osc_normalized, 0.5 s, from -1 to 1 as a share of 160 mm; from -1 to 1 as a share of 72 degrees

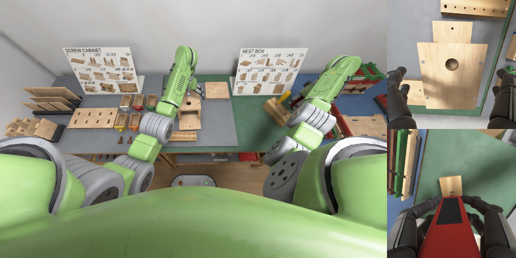R 529 -591 170, 0 -2 -100, -36 93 -1, 33, tips 20 -25 146, 18 25 145, -18 27 146, -18 -23 145. L 578 27 176, 0 0 -100, -5 100 0, 126, tips 18 90 137, 18 -90 136, -18 -90 137, -18 90 136. Base. Head 0 65. Camera 96 -4 782, 42 0 -91, 0 -100 0

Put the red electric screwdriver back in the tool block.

[0.000, 0.000, -0.189, 0.000, 0.000, 0.000, 0.70, 0.000, 0.000, 0.000, 0.000, 0.000, 0.000, 0.000, 0.000, 0.000, 0.000, 0.000, 0.000, 0.000, 0.000, 0.000, 0.000, 0.000, 0.000, -1.00, 0.000, 0.000, 0.000, 0.000, 0.000, 0.000, 0.000, 0.000, 0.000, 0.000, 0.000, 0.000, 0.000, 0.000, 0.000, 0.000, 0.000]
